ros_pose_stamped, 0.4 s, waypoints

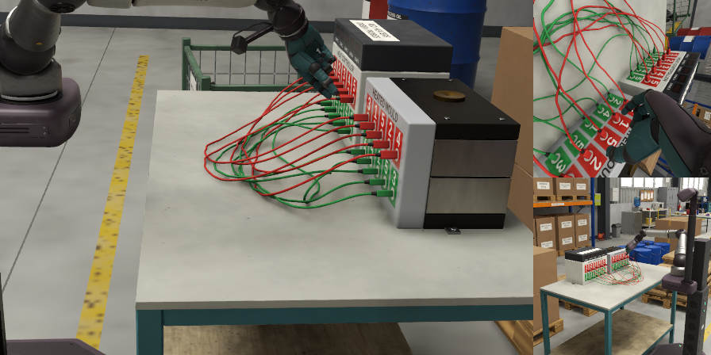R 652 -181 206, 66 -29 -70, 4 94 -35, 40, tips 15 9 125, 15 85 125, 6 43 74, -10 40 66, -21 39 59. Base. Camera 357 -1601 574, 12 93 -36, 99 -11 5
pose: {position: {x: 0.6516, y: -0.1806, z: 0.2064}, orientation: {x: -0.041, y: 0.920, z: -0.172, w: 0.350}}
gripper: {position: 0.0396}
thumb: {thumb_x: 0.0150, thumb_y: 0.0093, thumb_z: 0.1247}
index: {index_x: 0.0150, index_y: 0.0846, index_z: 0.1254}
middle: {middle_x: 0.0062, middle_y: 0.0432, middle_z: 0.0741}
ring: {ring_x: -0.0098, ring_y: 0.0400, ring_z: 0.0661}
little: {little_x: -0.0210, little_y: 0.0395, little_z: 0.0592}
base: {forward: 0.0000, left: 0.0000, turn_left: 0.000}

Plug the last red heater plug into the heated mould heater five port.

pose: {position: {x: 0.6196, y: -0.1791, z: 0.2364}, orientation: {x: -0.042, y: 0.921, z: -0.172, w: 0.348}}
thumb: {thumb_x: 0.0149, thumb_y: 0.0095, thumb_z: 0.1247}
index: {index_x: 0.0150, index_y: 0.0844, index_z: 0.1254}
middle: {middle_x: 0.0062, middle_y: 0.0433, middle_z: 0.0742}
ring: {ring_x: -0.0099, ring_y: 0.0407, ring_z: 0.0654}
little: {little_x: -0.0216, little_y: 0.0396, little_z: 0.0588}
base: {forward: -0.0003, left: 0.0001, turn_left: 0.000}
